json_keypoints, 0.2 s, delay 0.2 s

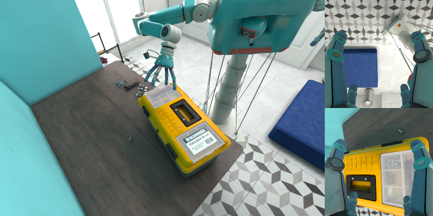R 394 -491 303, 60 -26 -76, -69 31 -65, 126, tips 0 -73 123, 72 0 123, 0 82 119, -72 0 123. L 387 143 463, 0 0 -100, 0 -100 0, 126, tips 0 73 123, 73 0 123, 0 -73 123, -73 0 123. Camera 948 -424 799, -64 -8 -77, -3 100 -8
{"right": {"points": [322.8, -459.0, 394.2, 444.9, -513.2, 350.9, 343.7, -468.1, 255.6], "thumb": [0.0, -72.7, 123.2], "index": [72.4, 0.0, 123.3], "middle": [0.0, 81.6, 118.7], "ring": [-72.4, 0.0, 123.3]}, "left": {"points": [387.5, 143.0, 582.7, 387.5, 70.0, 462.7, 387.5, 216.1, 462.7], "thumb": [0.0, 72.7, 123.1], "index": [72.8, 0.0, 123.1], "middle": [0.0, -72.8, 123.1], "ring": [-72.8, 0.0, 123.1]}}

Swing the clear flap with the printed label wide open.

{"right": {"points": [374.1, -407.1, 438.8, 494.2, -472.5, 406.8, 403.3, -425.3, 302.6], "thumb": [0.0, -72.5, 123.2], "middle": [0.0, 72.6, 122.7]}, "left": {"points": [388.3, 142.8, 582.3, 388.3, 69.8, 462.3, 388.2, 215.9, 462.3]}}
